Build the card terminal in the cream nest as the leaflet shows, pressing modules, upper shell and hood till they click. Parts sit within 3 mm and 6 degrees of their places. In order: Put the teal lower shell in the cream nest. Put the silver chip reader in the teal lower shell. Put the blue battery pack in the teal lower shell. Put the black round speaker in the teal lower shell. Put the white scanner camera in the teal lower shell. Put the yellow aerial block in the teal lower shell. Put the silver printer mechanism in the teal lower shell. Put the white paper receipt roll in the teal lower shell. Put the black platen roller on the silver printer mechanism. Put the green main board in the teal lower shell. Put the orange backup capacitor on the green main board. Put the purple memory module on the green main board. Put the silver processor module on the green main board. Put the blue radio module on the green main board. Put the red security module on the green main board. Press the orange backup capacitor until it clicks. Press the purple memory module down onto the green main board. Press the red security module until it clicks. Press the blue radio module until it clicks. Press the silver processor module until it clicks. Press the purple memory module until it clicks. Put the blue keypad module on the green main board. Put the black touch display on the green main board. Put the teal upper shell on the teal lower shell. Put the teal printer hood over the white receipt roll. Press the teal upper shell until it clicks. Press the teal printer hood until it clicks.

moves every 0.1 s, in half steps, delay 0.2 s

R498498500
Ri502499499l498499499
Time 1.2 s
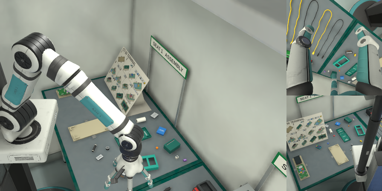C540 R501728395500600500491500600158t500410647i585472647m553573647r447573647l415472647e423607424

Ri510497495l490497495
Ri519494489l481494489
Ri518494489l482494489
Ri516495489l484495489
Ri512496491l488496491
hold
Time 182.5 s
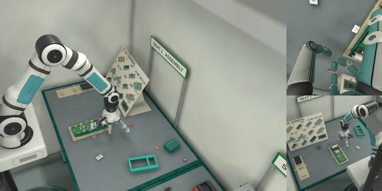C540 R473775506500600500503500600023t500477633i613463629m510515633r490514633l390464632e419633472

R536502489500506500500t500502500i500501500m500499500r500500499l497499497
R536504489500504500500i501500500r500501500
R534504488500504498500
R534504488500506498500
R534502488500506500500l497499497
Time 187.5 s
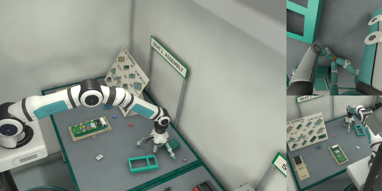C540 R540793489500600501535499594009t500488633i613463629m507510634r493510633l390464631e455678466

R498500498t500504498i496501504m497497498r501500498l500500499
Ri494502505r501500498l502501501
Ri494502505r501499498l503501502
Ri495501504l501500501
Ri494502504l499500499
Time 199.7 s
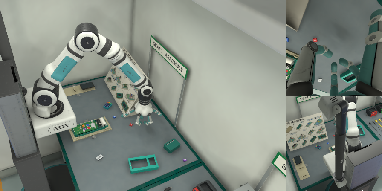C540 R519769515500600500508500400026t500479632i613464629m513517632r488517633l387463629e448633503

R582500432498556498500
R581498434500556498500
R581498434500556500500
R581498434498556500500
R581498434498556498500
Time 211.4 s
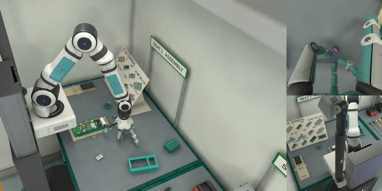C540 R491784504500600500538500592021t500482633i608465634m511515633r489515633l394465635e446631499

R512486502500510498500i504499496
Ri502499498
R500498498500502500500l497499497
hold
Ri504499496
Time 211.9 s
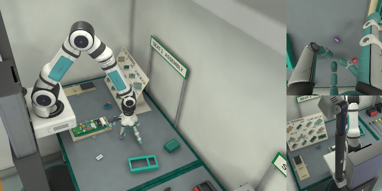C540 R496779505500600500550500586021t500482633i609465633m511515633r489515633l390464631e444629498

hold
hold
hold
R498500498
hold
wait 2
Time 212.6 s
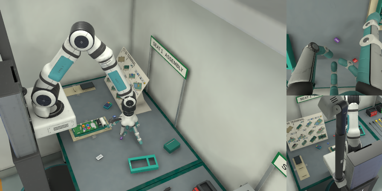C540 R496779505500600500551500586021t500482633i609465633m511515633r489515633l388463630e444629498

B497501500
B488504500
B475509499
B462514499
B453518499
B447520499
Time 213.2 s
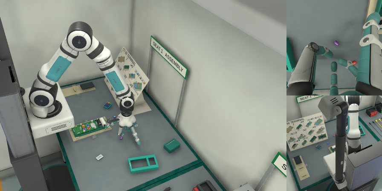C540 R494780504500600500551500586021t500482633i609465633m511515633r489515633l388463630e438629497

B444521499
B443521499
B447520499
B454517499
B463514499
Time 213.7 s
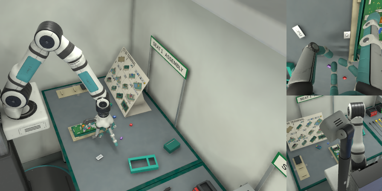C540 R460779499500600500551500586021t500482633i609465633m511515633r489515633l388463630e408629493

B474510499
B487505500
hold
hold
hold
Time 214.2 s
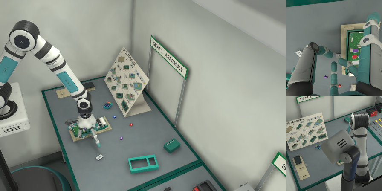C540 R440779496501600500551500586021t500482633i609465633m511515633r489515633l388463630e389629490

hold
hold
R510498499500510500500m499499500r501500500
R526500501500522500500
R548500504500538500500
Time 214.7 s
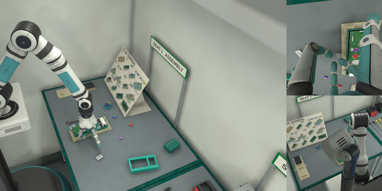C540 R442779496500600500551500586021t500482633i609465633m511515633r489515633l388463630e389629490

R565500509500554500500
R581500511500566500500
R588502509500572500500
R588502507500574498500
R588502509500574498500
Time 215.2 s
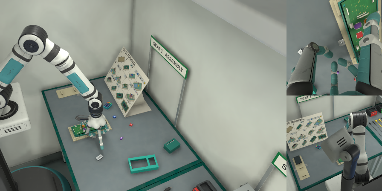C540 R456780499499600500582501558020t500482633i609465633m510515633r490515633l388463630e397635492

R586506509500574498500
R582514509500570498500
R568522507500556498500
R550528507500542498500
R528526504500524498500
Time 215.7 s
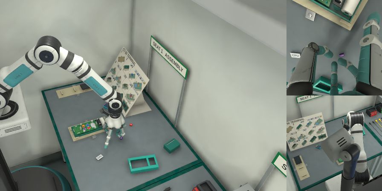C540 R481782502499600500600500492020t500482633i609465633m510515633r490515633l388463630e409647493

R510520499500510498500
R502510498
hold
hold
hold
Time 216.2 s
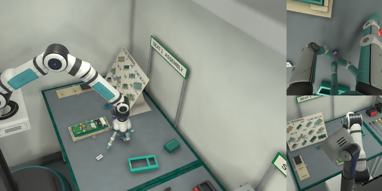C540 R488788503500600500596500471020t500482633i609465633m510515633r490515633l388463630e415655494

R498498500
hold
R500498500
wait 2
R498498500
hold
R498500500
R498510502502502500500
R498520502
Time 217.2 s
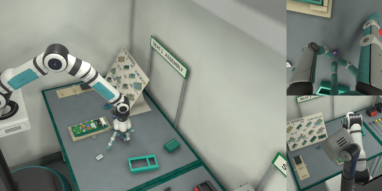C540 R489788503500600500596500471020t500482633i609465633m510515633r490515633l388463630e415655494

R498522502
R498516500
hold
hold
hold
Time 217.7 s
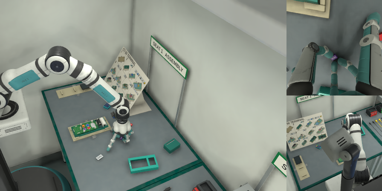C540 R488793503500600501595500470020t500482633i609465633m510515633r490515633l388463630e417658494

Rt500503500m498497500r502497500l499500499
Rt500505500m497496500r503496500
Rt500505500m497496500r503496500
Rt500505500m497496500r503496500
Rt500505500m497496500r503496500
Rt500501499m500499499r501499499
Rt500502497i502499498m499498497r502497497l500500499
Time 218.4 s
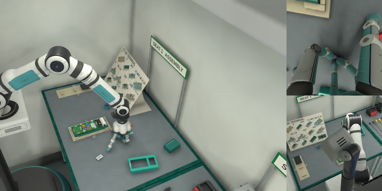C540 R488793503500600501595500470011t500487633i609465633m508511633r492511633l389464631e417658494

Ri500499500l502501502
R498500500i499500501r501498497l503501503
Ri499501501l502501502
hold
Rt500502499i498501501l502500501
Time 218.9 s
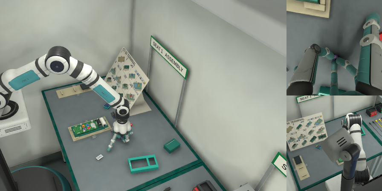C540 R488793503500600501595500470010t500487632i608465634m507511633r492511633l392465634e417658494

hold
Ri498501502
Ri495501504r502498499l503501502
Ri495501503l505502503
Ri499500500l505502503
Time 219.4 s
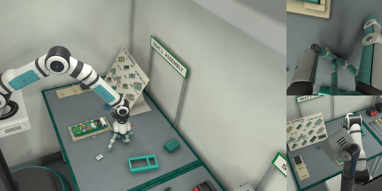C540 R488793503500600501595500470010t500487632i605466636m507511632r492511632l395465636e417658494

R498496500i500500499l503501502
R498492500i498501501
R498486500
R494474499502498500500
R488458500502496500500
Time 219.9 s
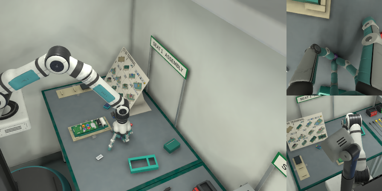C540 R488792503500600501595500470010t500487632i601467638m507511632r492511633l400467639e416657494

R469452504500488502500
R444452511499476506500
R425462514501468506500
R417476515501466506500
R415488515501466508500
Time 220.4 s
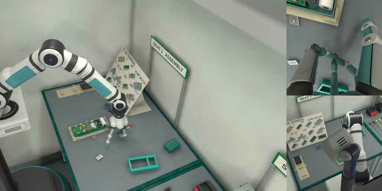C540 R481782504498600501598502480010t500487632i599468639m507511632r492511633l400467639e410648494

R417494515499466508500
R417494515499466508500
R415494515499466508500
R417494515499466508500
R419496516499466508500
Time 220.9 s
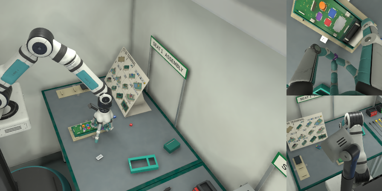C540 R461779508493600499599507509010t500487633i599468639m507511632r492511633l400467639e400638496

R426500512499468508500
R438504510497474506500
R455508508497482504500
R471514504500490502500
R484512500500494502500
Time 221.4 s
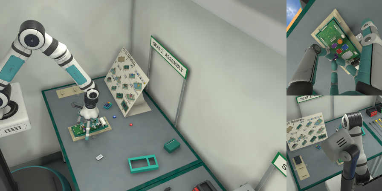C540 R438779512487599494590515541010t500487633i599468639m507511632r492511633l400467639e391632500

hold
Rm500498499r501498498
hold
hold
hold
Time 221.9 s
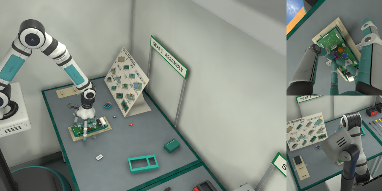C540 R434781513486599492587516546010t500487633i599468639m507511632r492511633l400467639e391632501

hold
R500500498
hold
hold
hold
R501500496500504498500
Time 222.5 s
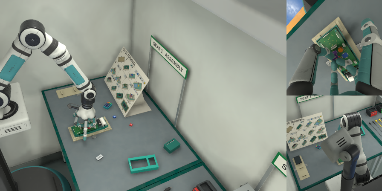C540 R434781513486599492587516546010t500487633i599468639m507510632r492511632l400467639e392633501

R501504496500508498500
R501506496500508498500
R501504496
R498502498500502500500
R498504498
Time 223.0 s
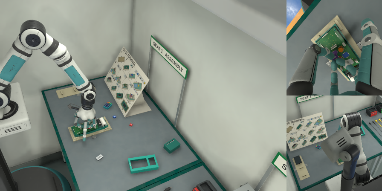C540 R434782512487599493590515542010t500487633i599468639m507510632r492511632l400467639e392633501

R498506498
R500508498
R500510500
R498510500t500503498m501498500
R498508498
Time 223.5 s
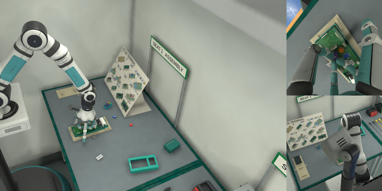C540 R434784512487599493590515541010t500487633i599468639m507510632r492511632l400467639e394634501

R498506498
hold
hold
hold
Rt500502498m499499499r501499500
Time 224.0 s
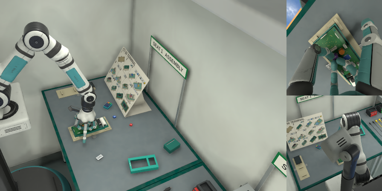C540 R434786512487599493590515541010t500487633i599468639m508510633r493510632l400467639e395635502

Rt500501500m500499500r500499500
Rt500499500m501500500r500501500
Rm501501500
Rt500498500r499501500
Rt500498500m501502500r499502500
Rt500496500m502503500r497503500
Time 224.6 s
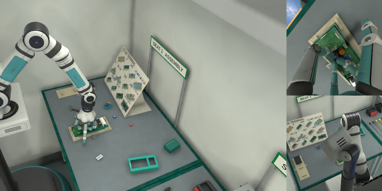C540 R434786512487599493590515541011t500486633i599468639m509511633r493511632l400467639e395635502

Rt500493500i504499497m504506500r496506500l496499497
Rt500490500i509497494m505507499r495507500l492497494
Rt500490500i509497494l491497493
Rt500491501i508497494m502503500l492498494
R498498498i505498496r499501501l494498495
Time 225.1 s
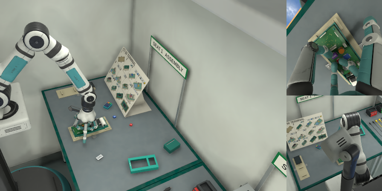C540 R434786512487599493590515541024t500480631i603467637m512516633r489516632l397466637e395635502

Rt500498502i503499497
hold
R498498498t500501502i503499497
R500488498
R501478496500498500500t500502501
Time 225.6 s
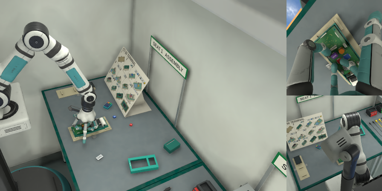C540 R434786512486599493590515541033t500473632i610464632m514519633r486519633l388463630e395635502

R508468483502480498500t500502500
R517464466503460496500t500502499
R527476451503440496500
R532494440503426496500
R535504436504422497500t500501500
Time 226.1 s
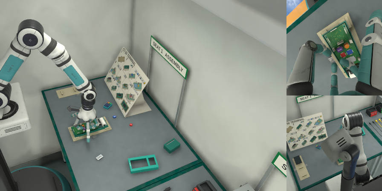C540 R437779507490599492579513560032t500475633i612464630m514519633r486519633l388463630e391631499

R535508436506422497500
R535508436506422497500
R534508438504422497500
R532510440504424499500
R530510439504428501500
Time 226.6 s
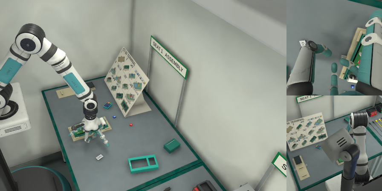C540 R448781490499600493518507598031t500476633i612464630m514519633r486519633l388463630e393632491

R532510440506428501500
R532510442506426501500
R529512445504432501500
R524516453504442501500
R517518466502458500500
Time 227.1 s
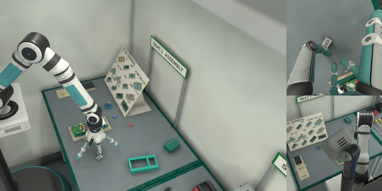C540 R457784474501600499451502587031t500476633i612464630m514519633r486519633l388463630e399636481

R511516481500474500500
R503512490500486500500
hold
hold
hold
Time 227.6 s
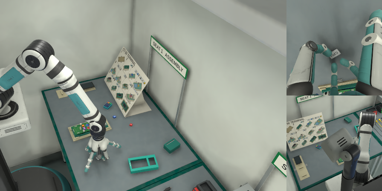C540 R461788468500600500428500569031t500476633i612464630m514519633r486519633l388463630e404641476

hold
hold
R498498502
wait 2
R498500500
R498510502
R498520502
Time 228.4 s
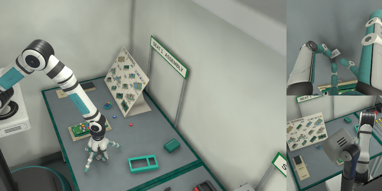C540 R461788468500600500428500569031t500476633i612464630m514519633r486519633l388463630e404641476

R500520500
R500514500
R498506500
hold
hold
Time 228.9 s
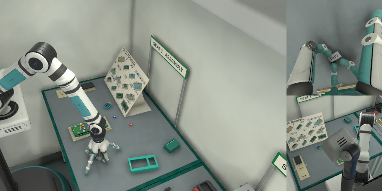C540 R461793468500600500428500569031t500476633i612464630m514519633r486519633l388463630e406644476

Rt500504500i501500499m497497500r502497500
Rt500507500m495495500r504494500
Rt500507500m494492500r503496500
Rt500505500m497496500r503495500
Rt500501498m500499498r501498498
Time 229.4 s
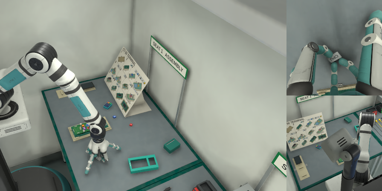C540 R461793468500600500428500569023t500481633i611464631m511516633r489516633l388463630e406644476

Rt500502497i499500500m499498496r502497497l504501503
Ri497501502l506502505
Ri497501503m500498498r501498498l506502505
Ri499500501m500498499l505502504
Rl505502504
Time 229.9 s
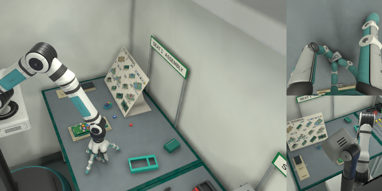C540 R461793468500600500428500569021t500481632i606466635m510515632r490515633l392465633e406644476

Ri500500499l505502504
hold
Ri499500500r500497499l503501502
Ri495502503m501498500
hold
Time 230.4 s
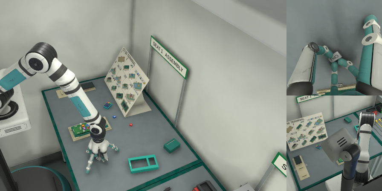C540 R461793468500600500428500569021t500481632i604466636m510515632r490515633l398467638e406644476

R498498500
R498492500
R498486500
R497474504500504500500
R495456509500510500500
